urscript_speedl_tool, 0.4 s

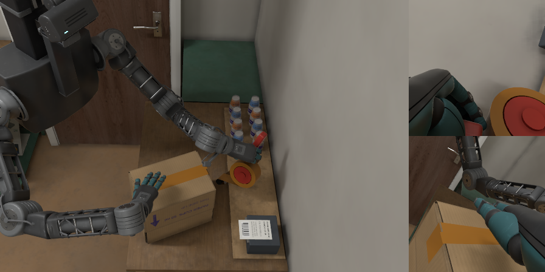R -136 1151 692, 5 97 22, 25 -23 94, 30, tips 55 104 75, 27 144 97, 4 154 101, -18 145 97. L 222 1190 922, 35 82 46, -91 18 38, 12, tips -4 -27 121, 21 -50 122, 5 -57 124, -12 -63 123. Base. Camera 1398, 3 76 65, 100 -5 0

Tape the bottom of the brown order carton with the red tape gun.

speedl(in_tool([0.000, 0.000, 0.000, 0.00, 0.00, 0.00]), a=5) # right
rq_move(177) # right
set_thumb([0.000, 0.000, 0.000]) # right
set_index([0.000, 0.000, 0.000]) # right
set_middle([0.000, 0.000, 0.000]) # right
set_ring([0.000, 0.000, 0.000]) # right
speedl(in_tool([0.045, -0.078, -0.018, -0.32, -0.05, -0.49]), a=5) # left
rq_move(254) # left
set_thumb([0.000, 0.000, 0.000]) # left
set_index([0.000, 0.000, 0.000]) # left
set_middle([0.000, 0.000, 0.000]) # left
set_ring([0.000, 0.000, 0.000]) # left
set_base([0.000, 0.000, 0.000])
